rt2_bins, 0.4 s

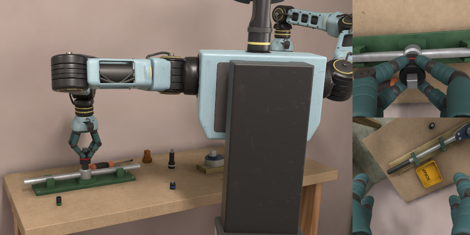R 539 -183 366, 0 0 -100, 0 100 0, 112, tips 19 -66 131, 19 66 131, -19 66 131, -19 -66 131. L 267 515 110, 3 0 -100, -40 92 -2, 7, tips 20 12 128, 19 -11 129, -19 -11 130, -19 14 130. Base. Camera -1136 240 568, 97 -2 -23, -1 -100 3

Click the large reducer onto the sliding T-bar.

0 128 128 128 128 128 128 0 128 128 128 128 128 128 128 128 128 128 128 128 128 128 125 128 128 128 255 128 128 128 128 128 128 128 128 128 128 128 128 128 128 128
